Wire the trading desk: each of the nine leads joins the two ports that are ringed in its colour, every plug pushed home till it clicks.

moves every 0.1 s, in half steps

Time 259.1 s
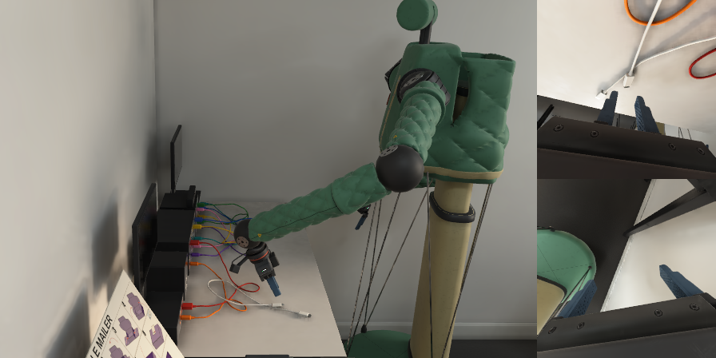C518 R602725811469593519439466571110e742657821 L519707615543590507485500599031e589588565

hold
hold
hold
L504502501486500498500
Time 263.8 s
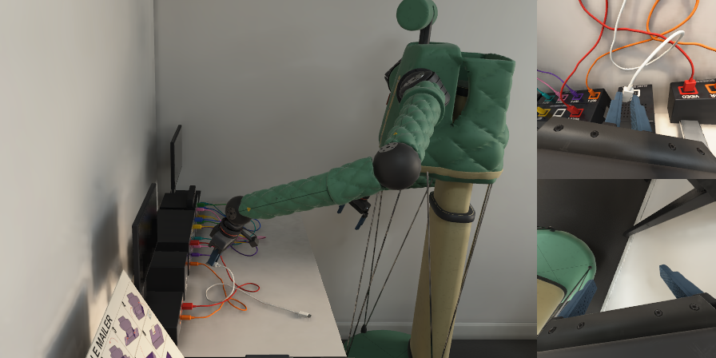C518 R602725811469593519439466571110e742657821 L465692630460590518467504406016e587588566

L460510511494436501500
L467506510494446501500
L479502507496464501500
L493500505498482502500
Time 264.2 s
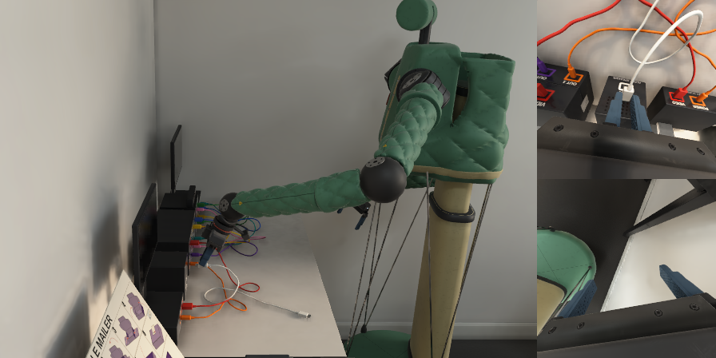C518 R602725811469593518439466571110e742657821 L458695632457590498505500400016e581598571

hold
L504496501
hold
hold
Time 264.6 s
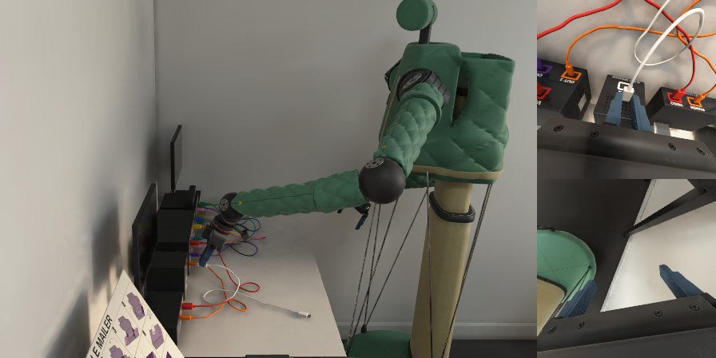C518 R602725811469593519439466571110e742656821 L458695632456590497507500400016e580598571

L498522504
L494546503500500498500
L490564503
L486560500500502500500
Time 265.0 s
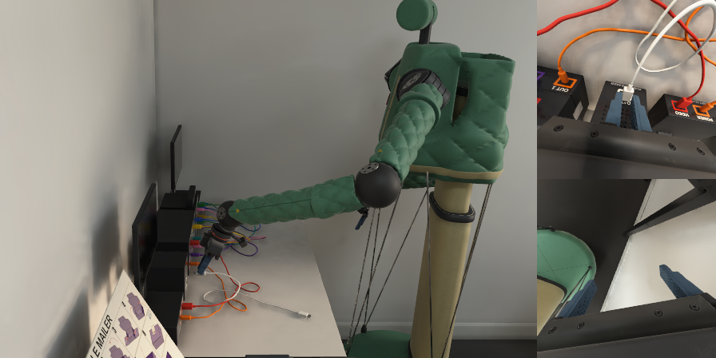C518 R602725811469593519439466571110e742657821 L456704632457590497507500400016e578603574

L482542500
L476516499
L480502501
L484496500
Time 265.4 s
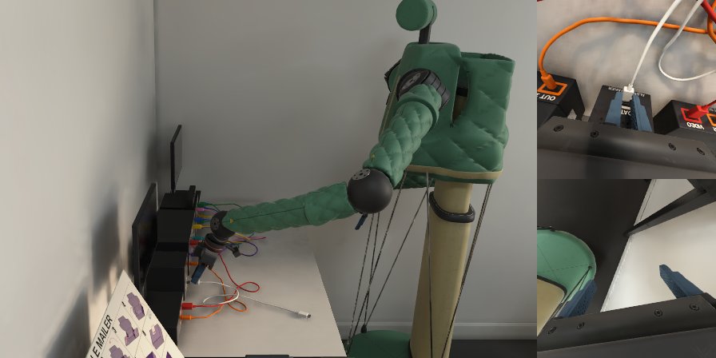C518 R602725811469593519439466571110e742656821 L451710632457590498506500400016e575608578

L486494498
L482494500
L476494499
L472496498
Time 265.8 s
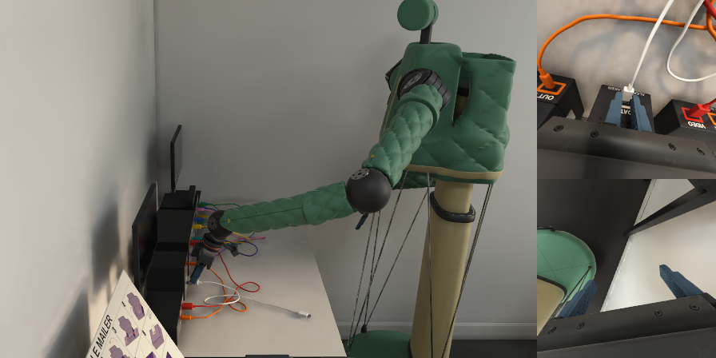C518 R602725811469593518439465571110e742657821 L451710632460591498506500400016e573608579

L472496498
hold
L500496502
L508496503
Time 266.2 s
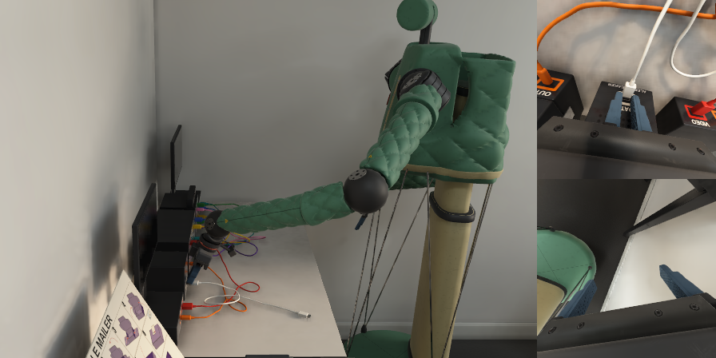C518 R602725811469593519439466571110e742657821 L448710631458591498506500400016e572609579

L510494503
hold
hold
L504496502
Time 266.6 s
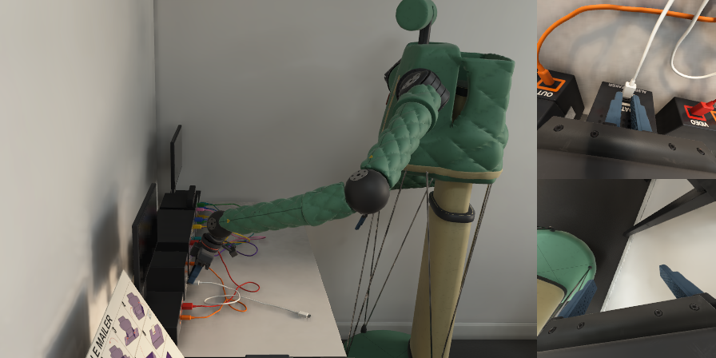C518 R602725811469593519439466571110e742656821 L449710632457590498506500400016e574608578

hold
hold
hold
L504496501
L504496501
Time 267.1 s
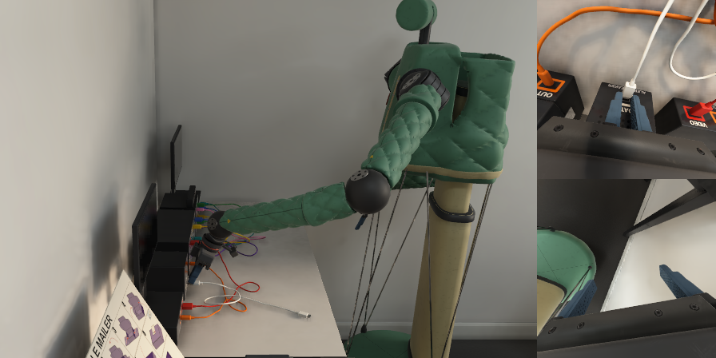C518 R602725811469593519439466571110e742657821 L449710631457590498506500400016e574608578

hold
hold
L506498503
L510498503
L516492502500502500500e503490494
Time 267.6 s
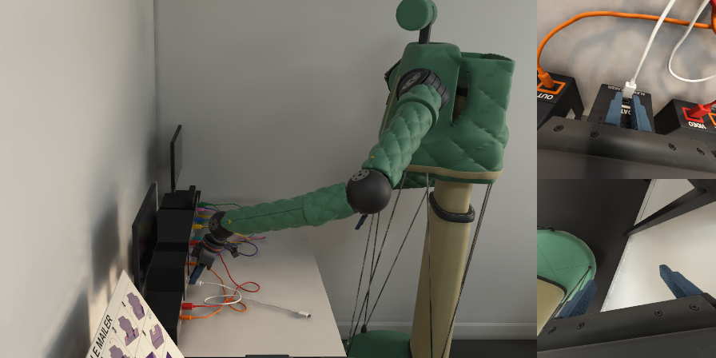C518 R602725811469593519439466571110e742657821 L451710632457590498506500400016e574608578

L520486503
L514488502
hold
hold
hold
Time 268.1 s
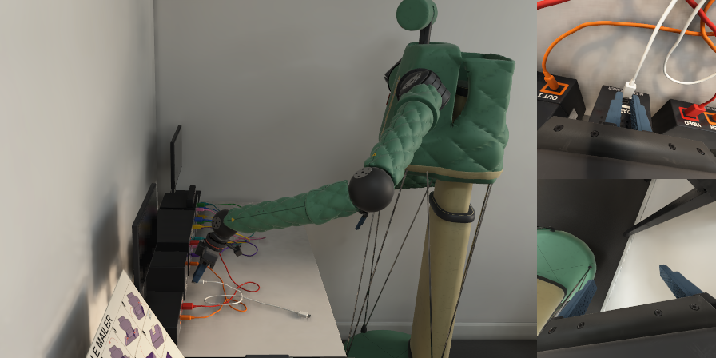C518 R602725811469593519439466571110e742657821 L453709632457590498505500400016e575606577

L528494520500500502500
L557492541499500506500
L585492561499500510500
L598490571500500512500
